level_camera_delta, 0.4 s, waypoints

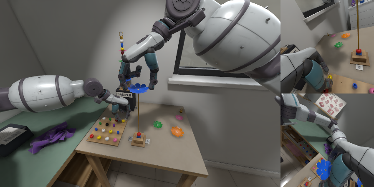R -9 144 308, -2 100 0, -100 -2 -9, 50, tips 21 9 153, 21 104 154, 9 54 86. L -107 418 431, 7 99 -12, -86 0 -50, 13, tips 21 -34 153, 23 -82 155, 9 -54 93. Base. Head 10 30. Camera 1265, 0 50 87, 100 0 0

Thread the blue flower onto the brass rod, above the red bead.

R500531502488500499485t500503500i500497500m500500500 L500500500500500500499t500500500i500500500m500500500 B500500500
